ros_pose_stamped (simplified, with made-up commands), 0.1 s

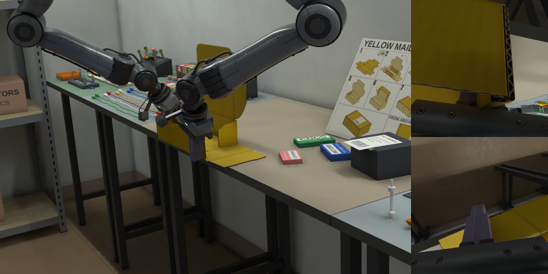R 121 -31 845, 21 26 -94, 27 91 31, 0. L 327 217 847, 55 -16 -82, 29 96 0, 13. Base. Camera -969 -1136 1327, 69 67 -27, 68 -73 -7
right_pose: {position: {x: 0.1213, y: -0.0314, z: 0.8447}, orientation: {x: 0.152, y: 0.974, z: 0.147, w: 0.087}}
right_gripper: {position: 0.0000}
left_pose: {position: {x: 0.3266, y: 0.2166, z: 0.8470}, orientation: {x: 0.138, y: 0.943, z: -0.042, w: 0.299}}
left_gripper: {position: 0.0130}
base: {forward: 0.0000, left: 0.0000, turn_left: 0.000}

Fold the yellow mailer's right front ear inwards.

right_pose: {position: {x: 0.1404, y: -0.0234, z: 0.8437}, orientation: {x: 0.151, y: 0.975, z: 0.142, w: 0.080}}
right_gripper: {position: 0.0001}
left_pose: {position: {x: 0.3261, y: 0.2161, z: 0.8439}, orientation: {x: 0.137, y: 0.942, z: -0.042, w: 0.304}}
left_gripper: {position: 0.0040}
